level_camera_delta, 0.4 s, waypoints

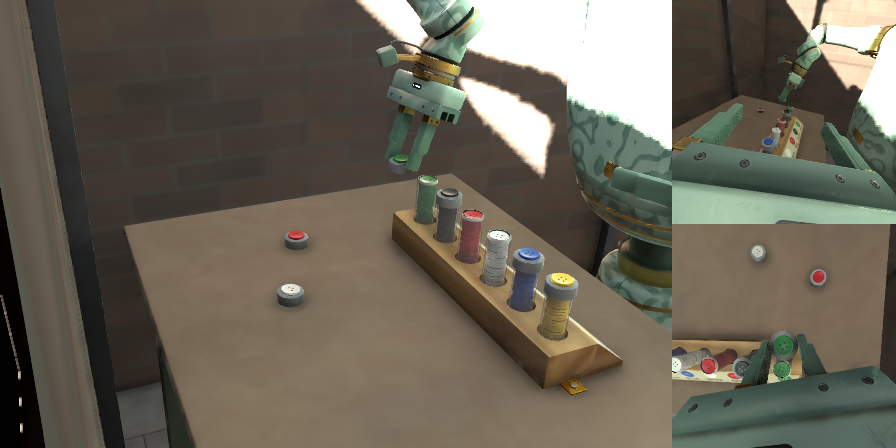R 110 405 993, -30 93 -22, -58 0 81, 37. L 345 293 691, -63 7 78, 78 10 62, 110. Base. Camera 562, 1 46 89, 100 -2 0

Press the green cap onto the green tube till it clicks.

R542509512500500500489 L500500500 B500500500
